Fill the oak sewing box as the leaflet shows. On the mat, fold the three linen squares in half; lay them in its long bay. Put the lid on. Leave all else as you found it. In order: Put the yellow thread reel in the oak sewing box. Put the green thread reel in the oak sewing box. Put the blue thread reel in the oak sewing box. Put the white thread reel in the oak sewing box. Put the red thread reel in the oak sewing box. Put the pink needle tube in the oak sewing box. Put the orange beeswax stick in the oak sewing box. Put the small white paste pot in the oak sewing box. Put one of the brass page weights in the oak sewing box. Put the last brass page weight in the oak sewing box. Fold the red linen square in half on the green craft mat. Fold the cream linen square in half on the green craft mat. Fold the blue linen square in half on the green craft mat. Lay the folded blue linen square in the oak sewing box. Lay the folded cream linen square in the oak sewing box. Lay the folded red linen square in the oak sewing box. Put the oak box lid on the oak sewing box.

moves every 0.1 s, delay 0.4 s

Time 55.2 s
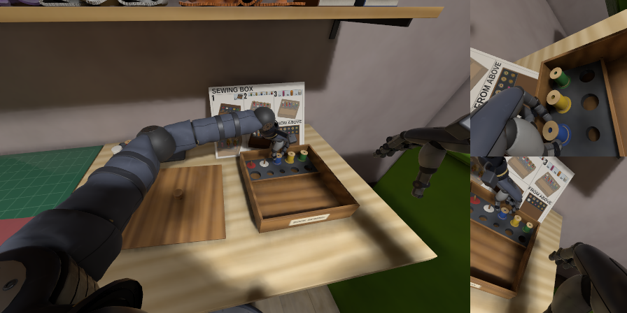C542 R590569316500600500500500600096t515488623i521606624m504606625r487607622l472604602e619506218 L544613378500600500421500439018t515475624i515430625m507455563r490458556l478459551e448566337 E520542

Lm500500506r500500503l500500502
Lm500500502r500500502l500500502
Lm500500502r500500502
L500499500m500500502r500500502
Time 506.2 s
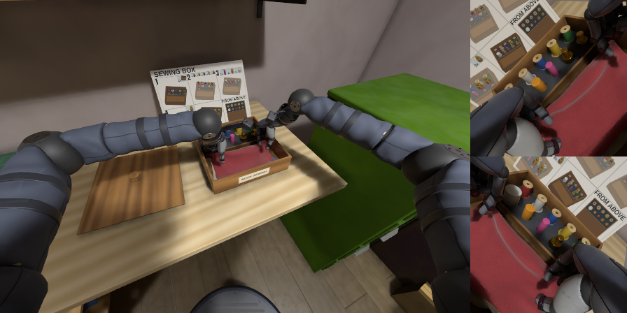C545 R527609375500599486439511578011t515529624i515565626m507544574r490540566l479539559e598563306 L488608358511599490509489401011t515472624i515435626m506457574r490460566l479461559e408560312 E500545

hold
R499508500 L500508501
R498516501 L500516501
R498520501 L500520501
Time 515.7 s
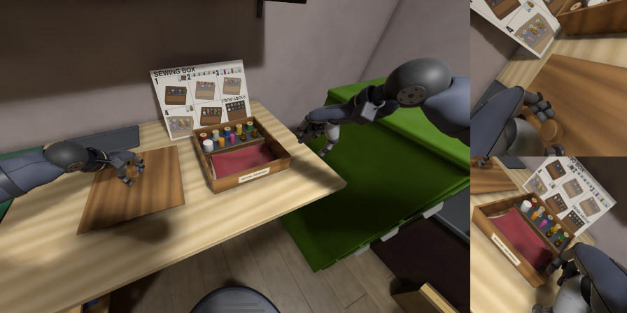C545 R551576337500600500439500579032t515515624i515579625m507544574r490540566l479539559e628551273 L410617345500600500487500401039t515480624i524426625m506425625r490460566l478461559e362558254 E500545

Lt500493499i499503500m500503499r500500499l501500500
Lt501487497i499506499m500506498r500500497l501499498
Lt502477493i499512497m500512496r500500497
Lt502476492i499512497m500511497r500500497l500500497
Lt502475491i499513496m499512496r500500497l500500498
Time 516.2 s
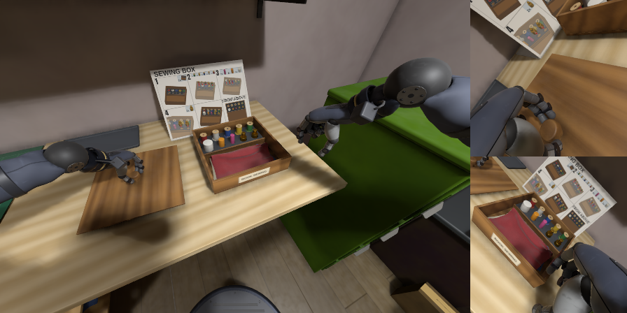C545 R551576337500600500439500579032t515515624i515579625m507544574r490540566l479539559e628551274 L410617345500600500487500401033t515476624i524428625m506428625r490460565l479461559e362558254 E500545

Ll500500498
Lt502474491i498513497m499512496r500500497l500499498
Lm500512496r500499497l500499498
Ll500499498
hold
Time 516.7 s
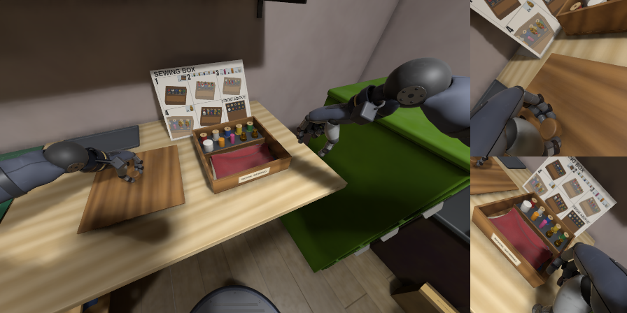C545 R551576337500600500439500579032t515515624i515579625m507544574r490540566l479539559e629551273 L410617345500600500487500401024t516471623i523432625m506432624r490460561l479460555e362558254 E500545

Li499514496r500499498l500499498
hold
hold
L500499500i498513496r499498499
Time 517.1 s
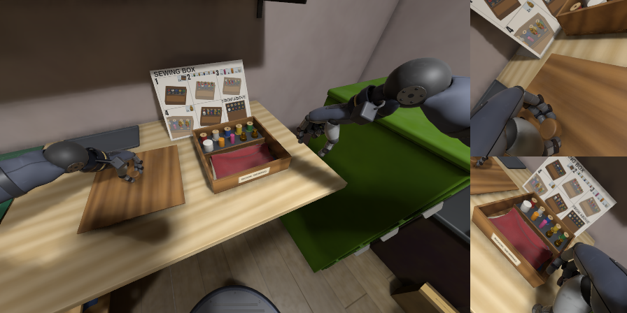C545 R551576337500600500439500579032t515515624i515579625m507544574r490540566l479539559e628551274 L410617345500600500487500401024t515471623i523432625m506432624r490459558l478459553e362558254 E500545

L500497500
L500496500
L500494500
L501490500
L501486500
L501484500
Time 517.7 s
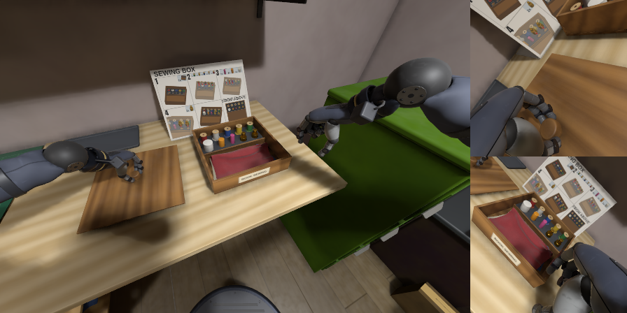C545 R551576337500600500439500579032t515515624i515579625m507544574r490540566l479539559e629551273 L410617344500600500487500401024t515471624i523432625m506432624r490457556l478458551e362558254 E500545

L500484500
L500485500
L500486499
L500491499
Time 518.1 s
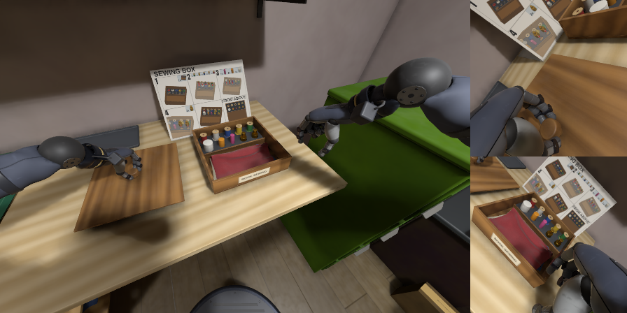C545 R551576337500600500439500579032t515515624i515579625m507544574r490540566l479539559e629551273 L410612345500600500487500401024t515471624i523432625m506432624r490457556l478458551e362557254 E500545

hold
hold
L504489500
L507479500
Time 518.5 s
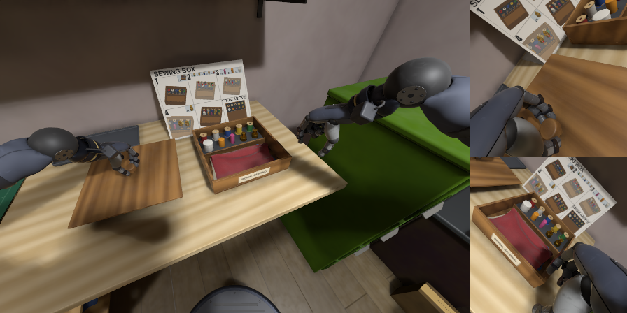C545 R551576337500600500439500579032t515515624i515579625m507544574r490540566l479539559e629551273 L410607344500600500487500401024t515471624i523432625m506432624r490457556l478458551e362557253 E500545

L509475501
L510477501500499500500e501495508
L516480503e502495514
L523484505500499500500e505496521
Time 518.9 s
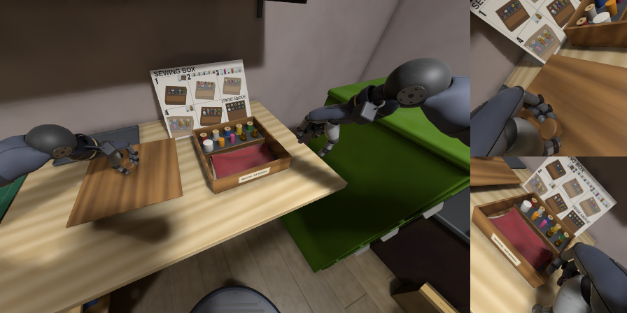C545 R551576337500600500439500579032t515515624i515579625m507544574r490540566l479539559e629551273 L411605344500600500487500401024t515471624i523432625m506432624r490457556l478458551e362556253 E500545

L527486507e507498525
L529486508500499500500e510497527
L534490511e514495533
L539495515500499500500
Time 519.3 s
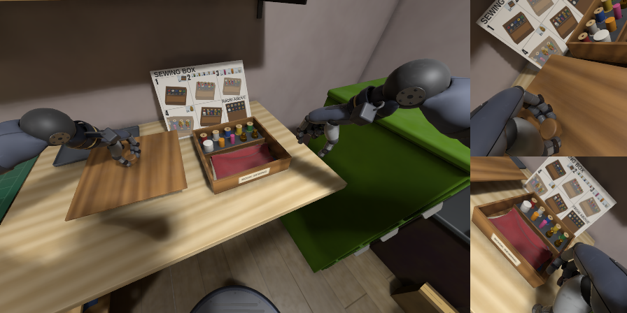C545 R551576337500600500439500579032t515515624i515579625m507544574r490540566l479539559e629551273 L418596346500600500488500401024t515471624i523432625m506432625r490457556l478458551e363555260 E500545

L542498517
L543498517
L543497516500499500500
L542497516
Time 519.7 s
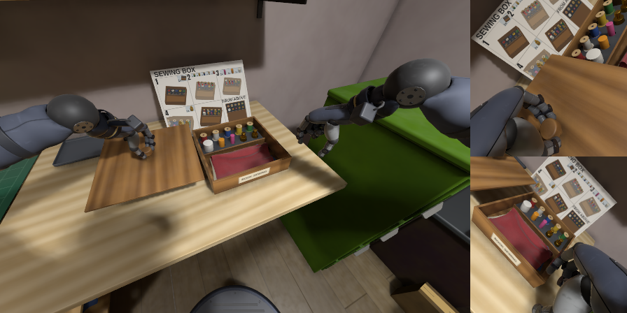C545 R551576337500600500439500579032t515515624i515579625m507544574r490540566l479539559e629551273 L430592350500600500489500401024t515471624i523432625m506432624r490457556l478458551e367554269 E500545

L542497517501499500500
L542498517e532495532
L542498516
L542497516501499500500
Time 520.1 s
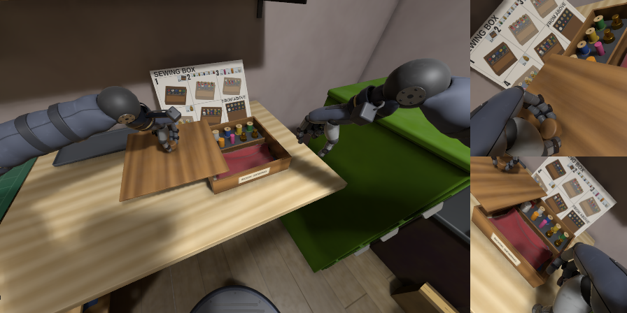C545 R551576337500600500439500579032t515515624i515579625m507544574r490540566l479539559e629551273 L448592357500600499491499400024t515471624i523432625m506432625r490457556l478458551e377553287 E500545

L542496516
L541497516500499500500
L536499514
L530500512
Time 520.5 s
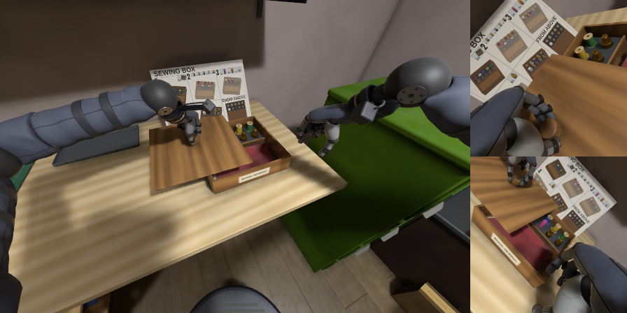C545 R551576337500600500439500579032t515515624i515579625m507544574r490540566l479539559e628551273 L466591364500600500491500400024t515471624i523432625m506432625r490457556l478458551e391551301 E500545

L526501511e526496511
L525500511
L526500511501499500500
L526501511
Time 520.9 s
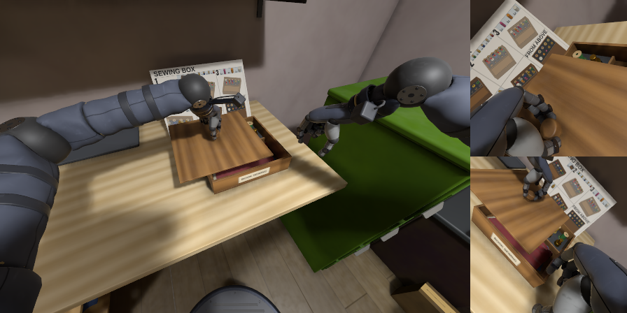C545 R551576337500600500439500579032t515515624i515579625m507544574r490540566l479539559e628551273 L484591372499600499493499400024t515471624i523432625m506432625r490457556l478458551e409551312 E500545

L520502509
L514503506
L511504504
L511505504
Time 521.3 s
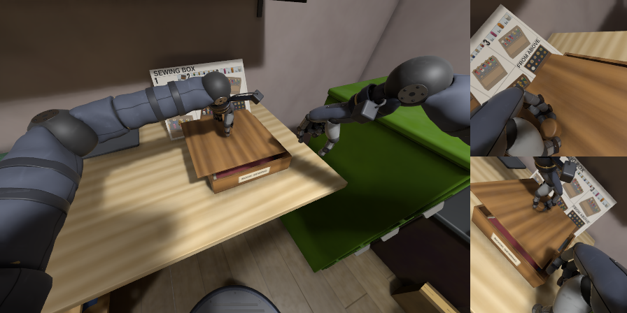C545 R551575337500600500439500579032t515515624i515579625m507544574r490540566l479539559e628551273 L494591376500600500493500400024t515471624i523432625m506432625r490457556l478458551e418550315 E500545

L507505503
L503505501
L499505499
L499505499
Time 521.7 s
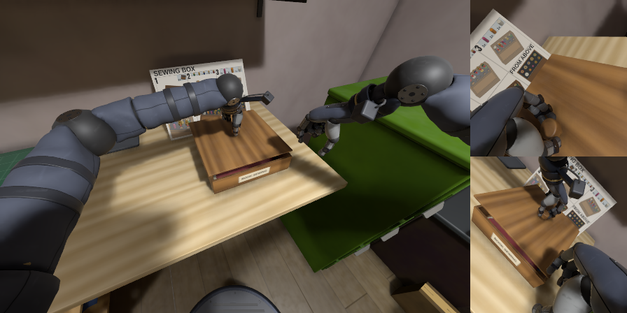C545 R551575337500600500439500579032t515515624i515579625m507544574r490540566l479539559e628551273 L501593379500600500494500400024t515471624i523432625m506432625r490457556l478458551e426551317 E500545

L499503499
hold
hold
hold
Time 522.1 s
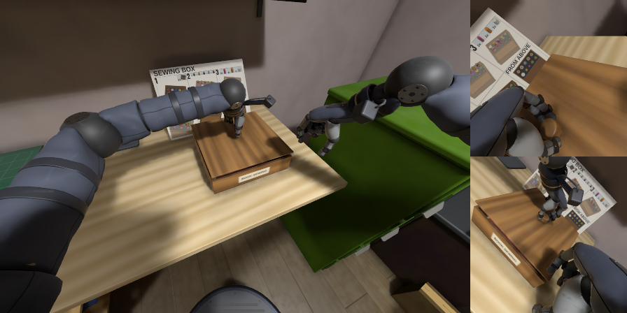C545 R551575337500600500439500579032t515515624i515579625m507544574r490540566l479539559e628551273 L502597379500600500494500400024t515471624i523432625m506432625r490457556l478458551e428553318 E500545

hold
hold
L500500500
L500501500t504475490i498514496
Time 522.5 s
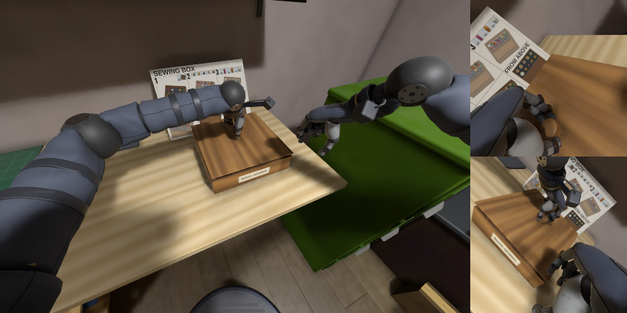C545 R551576337500600500439500579032t515515624i515579625m507544574r490540566l479539559e628551273 L502597379500600500494500400024t515471624i523432625m506432625r490457556l478458551e428554318 E500545

L500501499
L500501499501500499500
L500501499
L500501499
L500500500
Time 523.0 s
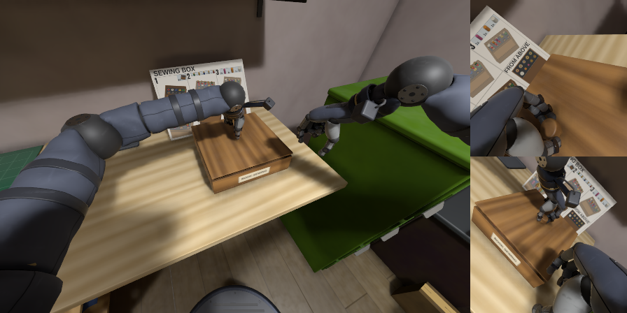C545 R551576337500600500439500579032t515515624i515579625m507544574r490540566l479539559e628551273 L502598379500600500494500400024t515471624i523432625m506432625r490457556l478458551e428554318 E500545

L500501500t501475491
hold
L500502500
L500503500
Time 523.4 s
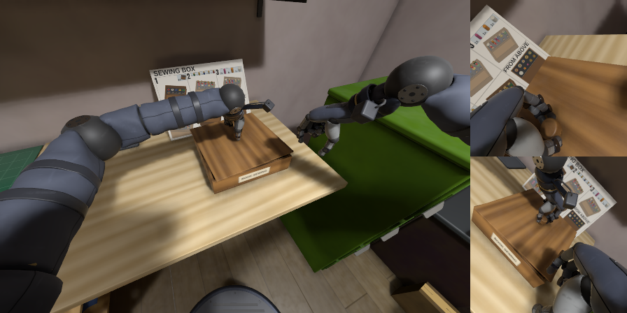C545 R551575337500600500439500579032t515515624i515579625m507544574r490540566l479539559e628551273 L502599379500600501494501400023t517470623i523432625m506432624r490457556l478458551e427555318 E500545

L500504500
L500505500
Lt500475491
L500506500
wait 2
L500505500
L500503500
L500502500
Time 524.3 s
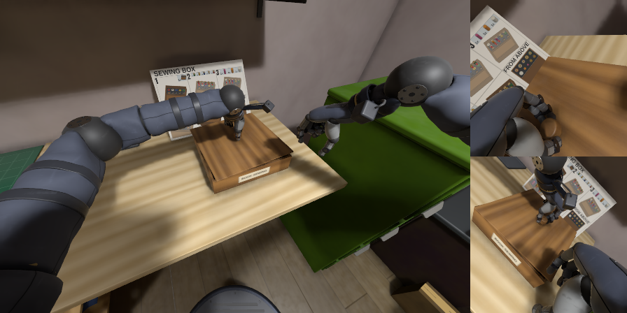C545 R551575337500600500439500579032t515515624i515579625m507544574r490540566l479539559e628551274 L502599380501600501494501400023t516471624i523432625m506432624r490457556l478458551e427555318 E500545

L500501500
L500499500
L500498500
L500496499t499475491e500494500
L500495499
L499495500500500500500
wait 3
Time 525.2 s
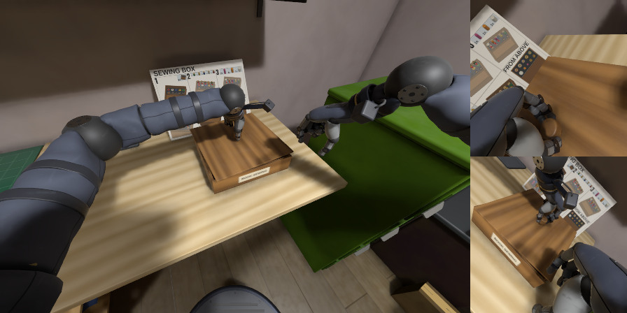C545 R551576337500600500439500579032t515515624i515579625m507544574r490540566l479539559e628551273 L502599379500600501494501400023t516471624i523432625m506432624r490457556l478458551e427555318 E500545

hold
Lt504474490i499513496
L500498499
hold
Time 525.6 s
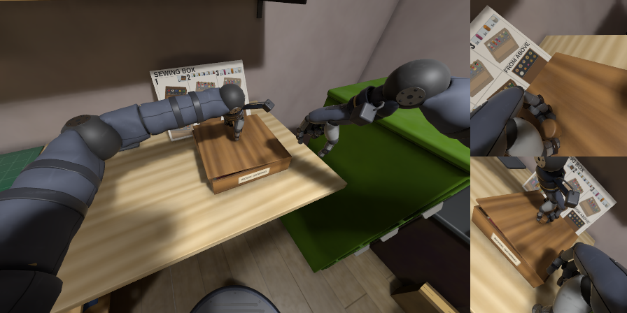C545 R551577337500600500439500579032t515515624i515579625m507544574r490540566l479539559e629551273 L502599379500600500494501400024t513471624i523433625m506432625r490457556l478458551e427554318 E500545

L500498499
hold
hold
L501498500501499500500
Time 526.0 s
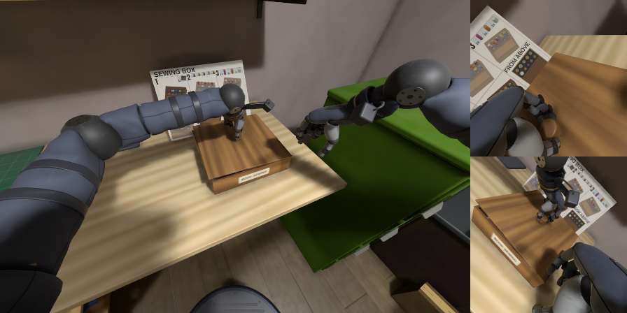C545 R551576337500600500439500579032t515515624i515579625m507544574r490540566l479539559e629551273 L502599379500600501494501400023t514471624i523433625m506432625r490457556l478458551e427554318 E500545

L501497501501498500500
L501497501501497500500
L501497501501497500500
L501498500502498500500
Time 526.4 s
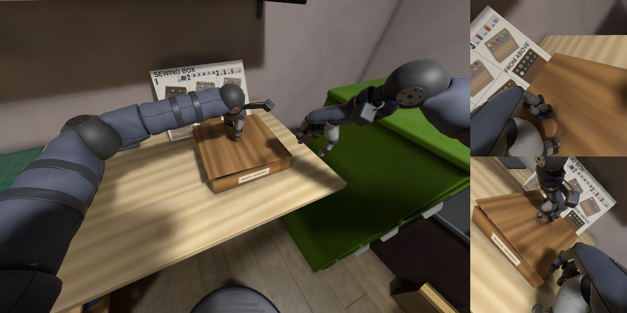C545 R551576337500600500439500579032t515515624i515579625m507544574r490540566l479539559e628551273 L502599379500600501494501400023t514471624i523433625m506432625r490457556l478458551e427554318 E500545

hold
L500499500501499500500t504474491m500513495
L500500500
hold
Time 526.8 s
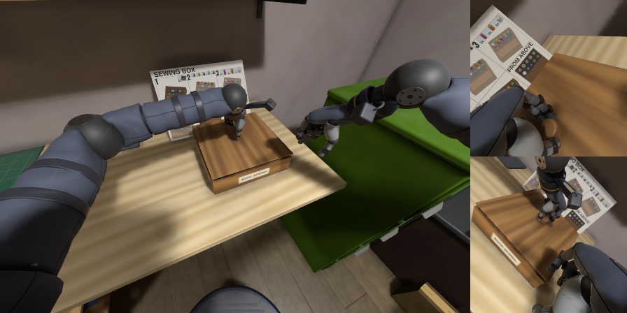C545 R551576337500600500439500579032t515515624i515579625m507544574r490540566l479539559e628551273 L502598380500600502498502400023t514471624i523433625m506432625r490457556l478458551e428554318 E500545

L500500499
L500500499
hold
hold
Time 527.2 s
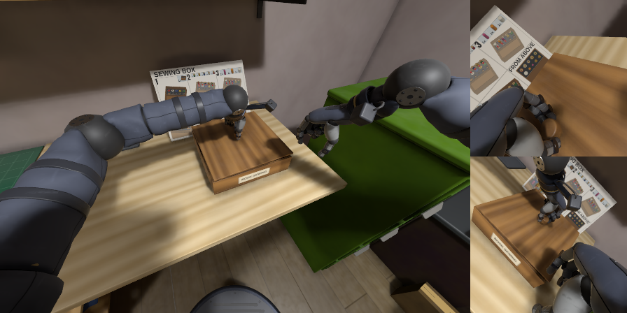C545 R551576337500600500439500579032t515515624i515579625m507544574r490540566l479539559e628551273 L502599380500600504499504400024t515471624i523433625m506432625r490457556l478458551e429554318 E500545

hold
hold
L499498499500501500500t504474490
L499498498
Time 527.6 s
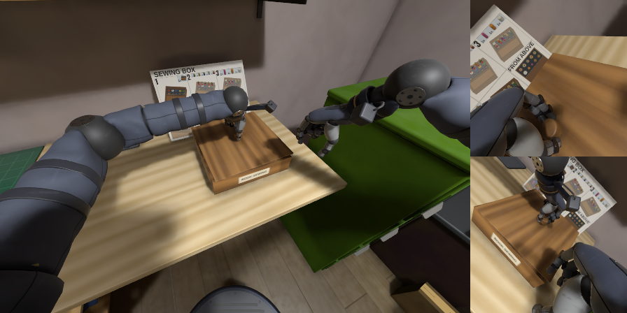C545 R551576337500600500439500579032t515515624i515579625m507544574r490540566l479539559e629551273 L503599380500600504499504400024t515471624i523433625m506432625r490457556l478458551e429555318 E500545

L499499498500501499500
L499499498
L499498498
L499498498
L499498498
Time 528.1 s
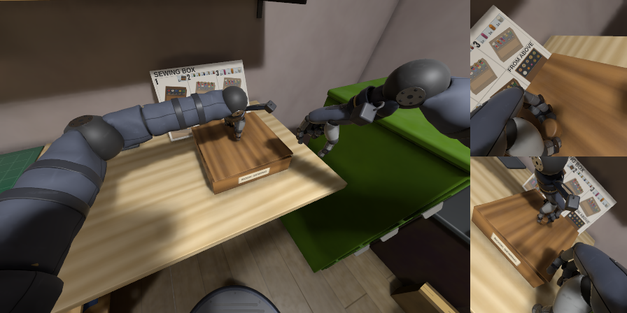C545 R551576337500600500439500579032t515515624i515579625m507544574r490540566l479539559e629551273 L502599380500600503498503400024t515471624i524433625m506432625r490457556l478458551e428555318 E500545

L499498498500501500500
L499498498
L499499498
L499499498
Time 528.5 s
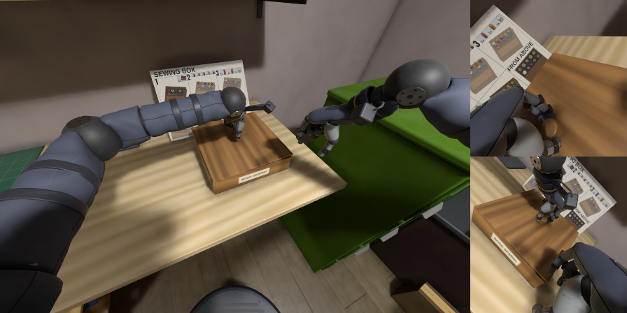C545 R551577337500600500439500579032t515515624i515579625m507544574r490540566l479539559e628551273 L502599379501600503497503400024t515471624i524433625m506432625r490457556l478458551e427555318 E500545

hold
hold
hold
L500499499499500500500
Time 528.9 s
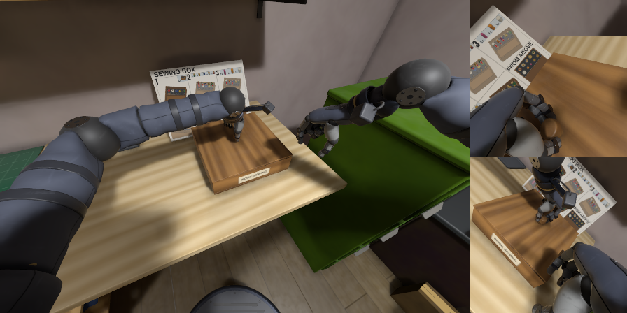C545 R551576337500600500439500579032t515515624i515579625m507544574r490540566l479539559e629551273 L502599379501600503496503400024t515471624i524433625m506432625r490457556l478458551e426555317 E500545

L500500499
L500500499499500500500
L500500499
L500500499499500501500
L500500499
L500500500499500500500
